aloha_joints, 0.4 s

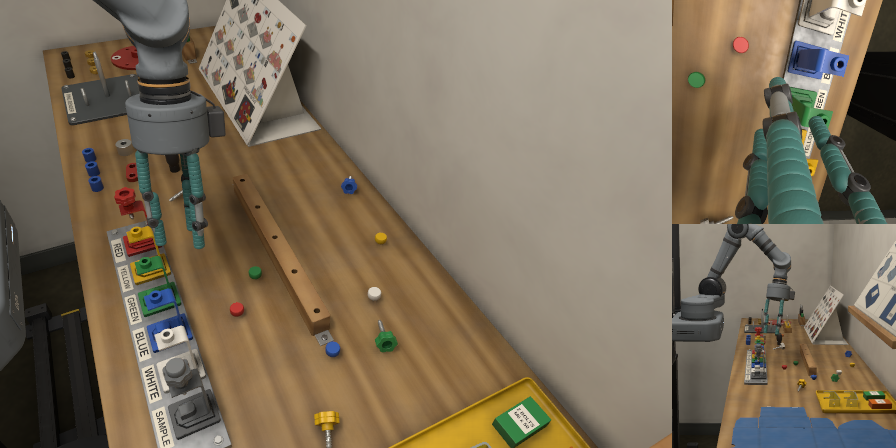R joints -72 81 17 119 -35 59 22, 376 30 151, -12 -24 -96, -53 -80 26, 50. Torso joints 786. Base. Camera 318 -529 672, 36 63 -69, 89 -46 4
[-1.254, 1.413, 0.296, 2.074, -0.611, 1.027, 0.378, 0.39, 0.786, 0.000, 0.000, 0.000]

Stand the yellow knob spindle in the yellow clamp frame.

[-1.020, 1.315, 0.439, 1.967, -0.792, 1.009, -0.198, 0.39, 0.786, 0.000, 0.000, 0.000]
